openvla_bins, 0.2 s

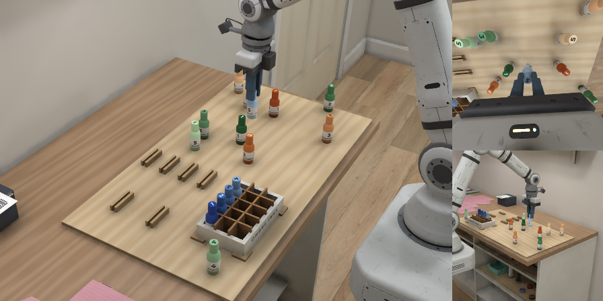R 64 -137 1542, -3 82 57, 51 -48 71, 16. Camera 894, 3 -82 -58

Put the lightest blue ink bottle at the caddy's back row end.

127 116 101 128 128 128 0
